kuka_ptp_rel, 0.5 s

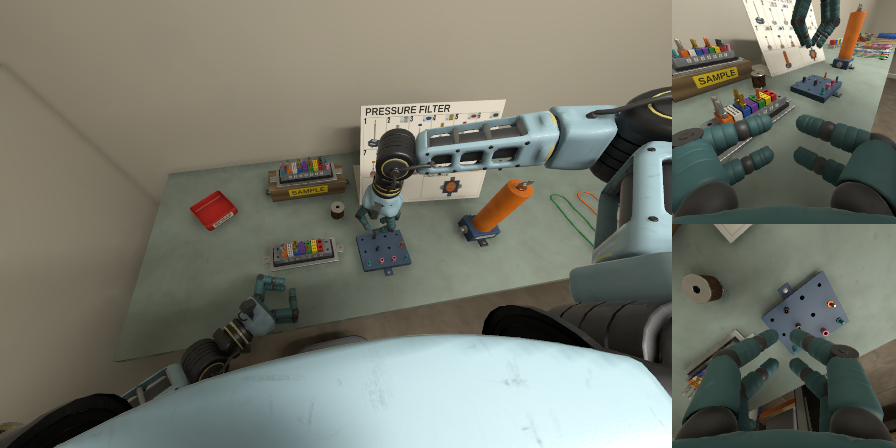R joints 101 50 -115 120 -92 72 16, 400 -171 135, 0 1 -100, -61 -79 -1, 11, tips 19 -13 131, 19 14 131, -19 14 131, -19 -14 131. L joints -28 55 -39 125 -137 -12 -115, 299 63 76, 61 -76 -22, -78 -62 0, 20, tips 19 18 109, 19 -18 109, -19 -18 109, -19 18 109. Torso joints 799. Base. Head -11 58. Camera 120 -13 624, 52 -10 -85, -19 -98 0

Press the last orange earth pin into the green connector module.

R: PTP_REL {A1 -4.63, A2 9.85, A3 -5.93, A4 -2.85, A5 -7.03, A6 -6.45, A7 -14.96}
L: PTP_REL {A1 0.02, A2 0.09, A3 0.12, A4 0.11, A5 0.10, A6 0.10, A7 0.08}
L: GRIP(19.7)
SET_torso({t1 -0.8})
